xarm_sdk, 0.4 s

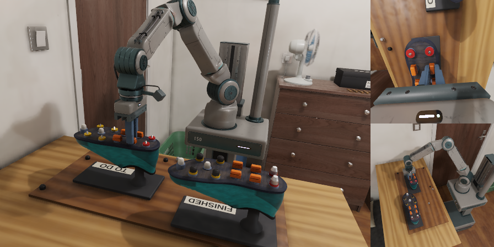R 568 -171 1006, -1 0 -100, 100 4 -1, 12. Base. Camera 1203 182 1334, -89 -27 -36, -31 95 6
arm.set_servo_cartesian([567.6, -171.2, 1005.7, -179.7, 0.2, 92.2])
arm.set_gripper_position(94)
base.move(0.0, 0.0, 0.0)

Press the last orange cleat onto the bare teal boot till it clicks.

arm.set_servo_cartesian([567.8, -171.0, 1006.6, -179.6, 0.1, 92.2])
arm.set_gripper_position(210)
base.move(-0.1, 0.0, 0.0)
